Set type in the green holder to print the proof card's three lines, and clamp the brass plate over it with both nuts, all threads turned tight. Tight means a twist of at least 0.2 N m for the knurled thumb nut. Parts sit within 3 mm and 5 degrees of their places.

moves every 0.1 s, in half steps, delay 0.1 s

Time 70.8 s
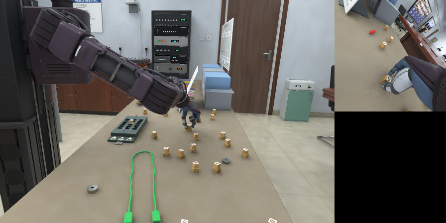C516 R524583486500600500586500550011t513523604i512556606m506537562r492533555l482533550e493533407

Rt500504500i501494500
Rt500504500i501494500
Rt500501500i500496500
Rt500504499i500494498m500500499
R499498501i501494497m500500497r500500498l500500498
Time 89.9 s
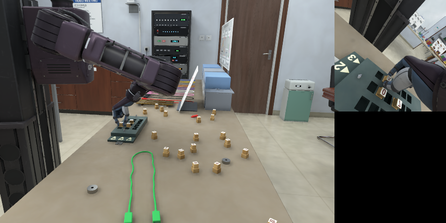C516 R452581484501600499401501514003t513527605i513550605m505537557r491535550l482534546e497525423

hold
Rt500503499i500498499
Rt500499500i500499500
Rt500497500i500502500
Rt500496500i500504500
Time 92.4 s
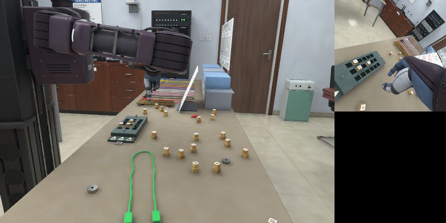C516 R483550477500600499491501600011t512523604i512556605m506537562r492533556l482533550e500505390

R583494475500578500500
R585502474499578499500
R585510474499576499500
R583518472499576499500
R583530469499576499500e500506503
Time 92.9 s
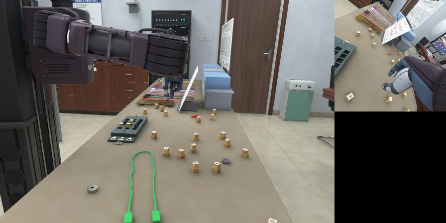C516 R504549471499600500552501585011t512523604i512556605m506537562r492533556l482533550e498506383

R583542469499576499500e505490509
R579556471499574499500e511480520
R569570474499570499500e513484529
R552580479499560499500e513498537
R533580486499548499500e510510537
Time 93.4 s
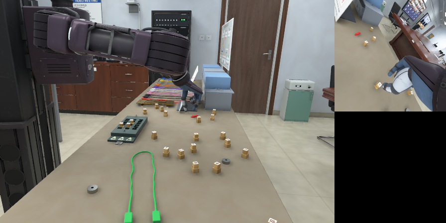C516 R523560463499600500592501540011t512523604i512556605m506537562r492533556l482533550e499505386

R517568492499532499500e506518530
R506550497499516499500e503514521
R500528500
R499512501
hold
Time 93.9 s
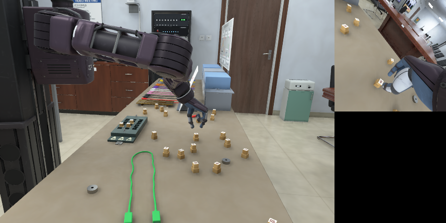C516 R528574461499600500599501517011t512523604i512556605m506537562r492533556l482533550e500508392

hold
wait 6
R497516503
R498532504
R498540504
R498534504501502499500
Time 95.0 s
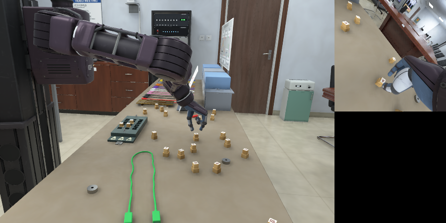C516 R528578461499600500599501517011t512523604i512556605m506537562r492533556l482533550e500510393

R497526503
R497518503
R499508501
hold
hold
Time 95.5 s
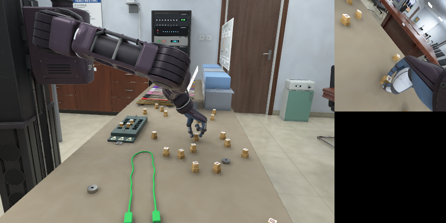C516 R528583461500600501599500516011t512523604i512556605m506537562r492533556l482533550e499514394

Rt500505500i500496500
hold
Ri500496500
Rt500504500i500496500
Rt500504500i500496500
Rt500502500i500499500
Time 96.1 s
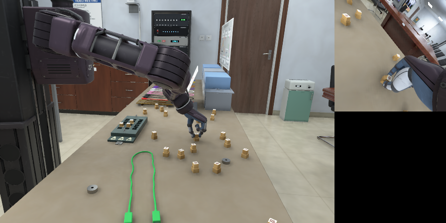C516 R528584461500600501599500516004t512527605i513552605m506537562r492533556l482533550e499514394

Rt501504499i501496499m500500499r500500499
Ri501495498m500500497r500500498l500500498
R499496501t501506498i501493498r500500497
R499480501m500500497
R497460503499496499500t500506498m500500497r500500498l501500498
R491438505499484499500r500501498e506454483
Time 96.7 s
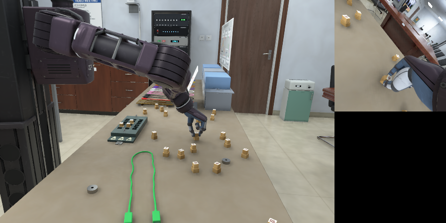C516 R528581461500600501599500516003t513528604i513551605m506537559r492533553l482533548e499514394

R480426511500468497500e505444479
R461436520500448494500e501450472
R439458529500434492500e498466474
R424478532502424490500m500500499r500501499l500501499e497476479
R417484533503422489500
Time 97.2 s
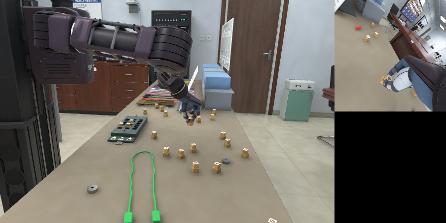C516 R520568465504600501586496550003t512528604i513551605m506537557r492534551l483533547e500504389

R415488532505422490500
R414490531506422492500
R413492529506420495500
R411494528506422497500e505466509
R411494525504420499500
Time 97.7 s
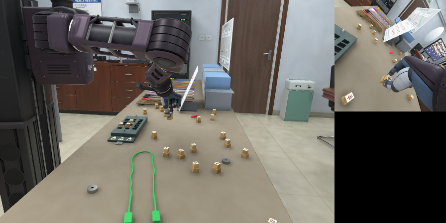C516 R500566472509599510538488592003t512528604i513551605m506537556r492535551l482534546e499500385

R413496523503422500500
R414498522500420500500
R414500519499420501500
R416500518496420501500
R419500515494420503500
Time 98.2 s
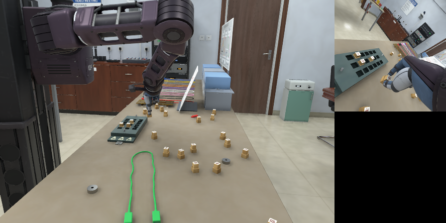C516 R480565477501599514475486596003t512528604i513551605m506537556r492535551l482534546e502487397

R419502512492420500500
R420506508490420498500
R423508505492420497500e462454636
R426512503490420495500e460474622
R435516500490422495500e460492605
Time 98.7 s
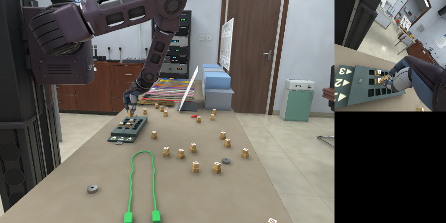C516 R461566479495600507421492561003t512528604i513551605m506537556r492535551l482534546e498470428

R443524498492426494500e464508591
R460534498495442494500e476526568
R477542499497460497500e490538545
R492540500499480499500e502538520
R497532500500492500500
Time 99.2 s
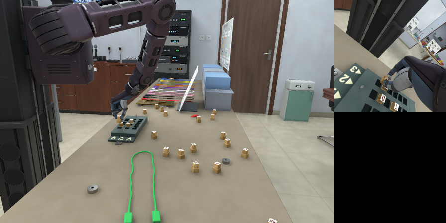C516 R451573479498600500401498517003t512528604i513551605m506537556r492535551l482534546e491472448

hold
R499506501
hold
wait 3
Re503506497
hold
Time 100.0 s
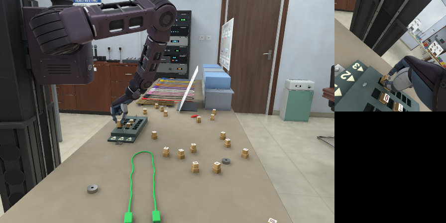C516 R451577479498600500401498515003t512528604i513551605m506537556r492535551l482534546e492477449

hold
R499502499
hold
hold
R501502499499498499500
R501504499e503508497
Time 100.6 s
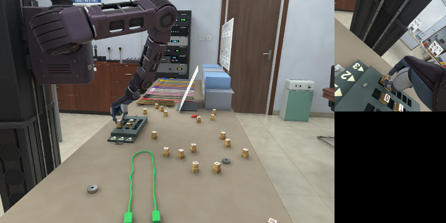C516 R451577479498600500401498515003t512528604i513551605m506537556r492535551l482534546e493477448

R501506499e506512495
R500506500e506514495
R500508500e506512495
R499510501
R499512501
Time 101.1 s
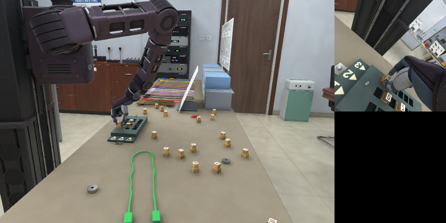C516 R451578478498600500401498514003t512528604i513551605m506537556r492535551l482534546e493480447

R499512501
R497512500e506518495
R497508500
hold
hold
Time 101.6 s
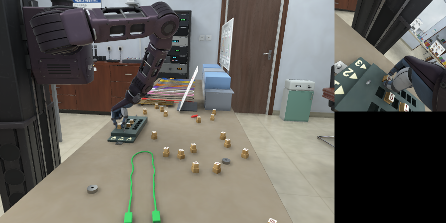C516 R451581479498600500401498514003t512528604i513551605m506537556r492535551l482534546e495483446

hold
Rt501503499i500497499
Rt500501500i500501500
Rt500498500i500502500
Rt500496500i500504500
Rt500496500
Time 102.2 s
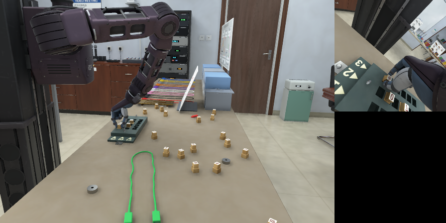C516 R451581478498600500401498514004t512528604i513552605m506537556r492535551l482534546e495483446

hold
Rt500497500
hold
R500490500
R500472500e505482485
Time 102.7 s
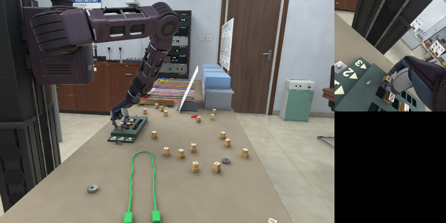C516 R451581478498600500401498514010t512524604i513555605m506537556r492535551l482534546e495483446

R510458488500486500500m500500502r500500501l500500501e508474473
R528456463499464499500r500500502e514472460
R552464433500446494500m500501503e522480439
R569474409503440492500m500500502r500500502l500500501e532494411
R579482397505438490500l500500501e534510392
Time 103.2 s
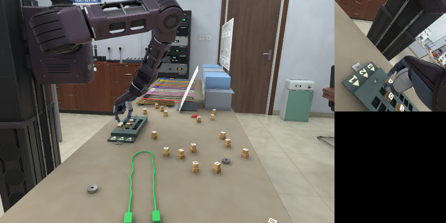C516 R458572470500600500400500490011t512523604i513555605m506538559r492535552l482534547e497478439

R582488391505440490500m499500502r500500502l500500501e530522379
R585490392506440492500l500500501e524532364
R584492390506442492500l500500501e511522373
R585494389506442492500m500500501r500499501l500500501e497498394
R582494389505442493500l500500501
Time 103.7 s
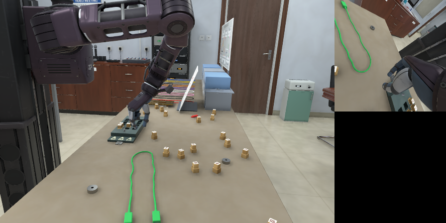C516 R478569445506600508417509446011t512523604i513555605m505538561r492535554l482534548e503482410

R584494390506440495500
R584494390504440496500m500499501r500500501l501499501
R584496387504440496500
R581496390503440494500e469478422
R582496391503440494500
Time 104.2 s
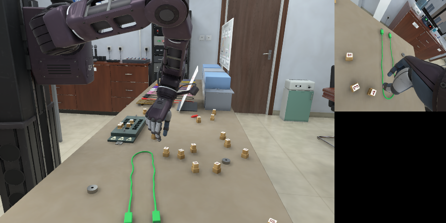C516 R498568418503599516451515414010t512523604i513555605m505536562r492534556l482533550e498478387

R582496391500438494500
R582496391499438493500
R579496391499438493500
R579498394499438490500e445524412
R579500394498438489500e437544406
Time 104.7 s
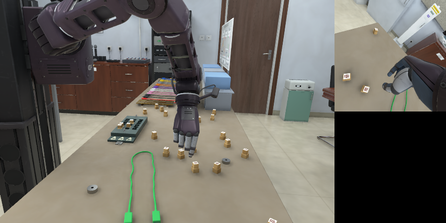C516 R517567392499598518500518402010t512523604i513555605m505536562r492534556l482533550e489475369

R576500394498436486500e430558407
R572500395496436484500e424558415
R569500398498438480500e425558428
R569504398499438479500e427560439
R566504401501440475500e435552451
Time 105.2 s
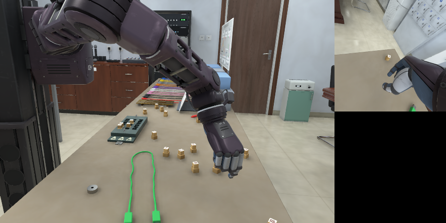C516 R535568368502598518549514414010t512523604i513555605m505536562r492534556l482533550e473487350

R560508403502444473500
R552514414504456472500
R544522424504472472500e486528494
R529528446504488478500e497528500
R514530471
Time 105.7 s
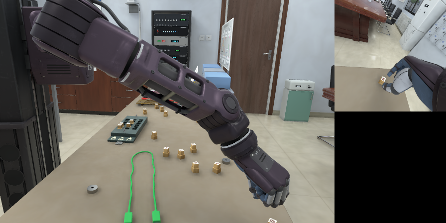C516 R548571347514596523578503437010t512523604i513555605m505536562r492534556l482533550e464496343

R505522493500500494500
R500512503
hold
hold
hold
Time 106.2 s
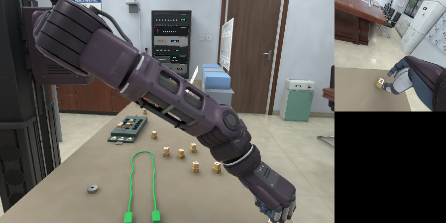C516 R549575345518596523578500438010t512523604i513555605m505536562r492534556l482533550e465499344

R504516504
R510532510
R509540513
R508532512
R504524507499502499500
R501516504
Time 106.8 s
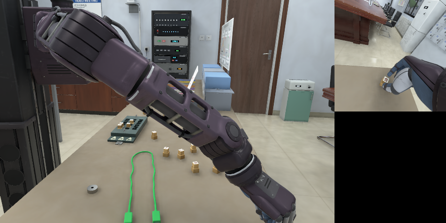C516 R551581346518596523578501438010t512523604i513555605m505536562r492534556l482533550e469502346

hold
hold
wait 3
R497498503
hold
hold
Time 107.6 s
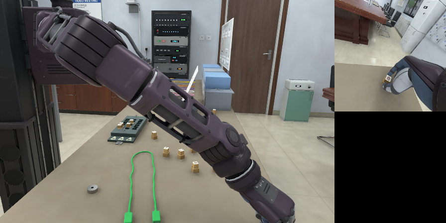C516 R551584347519596523578500437010t512523604i513555605m505536562r492534556l482533550e469503347

hold
Rt500504500i500495500
hold
Ri500495500
Rt500503500i500495500
Rt500503500i500495500
Rt500502500i500497499r500500499
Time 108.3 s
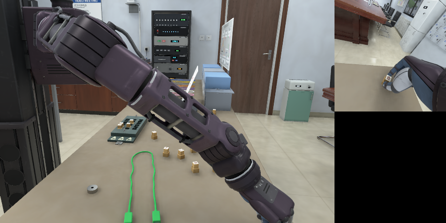C516 R551584347519596523578500437005t512526604i513551606m505536562r492534556l482533550e469503347

Rt501504499i501495498m500500498r500500498l500500499
Rm500500497l500500498
R500490503t501508498i501493498r500500497
R500472503m500500497l500500498
R491456502506504503500r500500498l500500498
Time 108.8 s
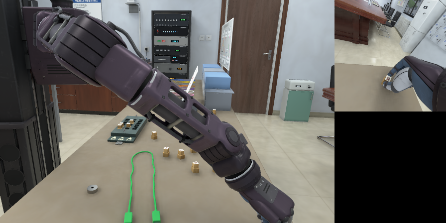C516 R551583347519596523578500437004t513526604i513549605m505537560r492534554l482533548e469503347

R477450505514512509500
R456466511528524518500t500506498m500500498r500501498l500501499
R434496517540536528500
R417518519547544536500
R410522523548548540500
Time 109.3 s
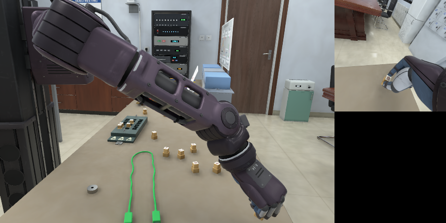C516 R544576349513593535567518428003t512527604i513549606m505537557r492535551l482534546e463498343

R407514526545550543500
R404508529544552544500
R403500530542552546500
R401494531541552547500
R402486533539550548500
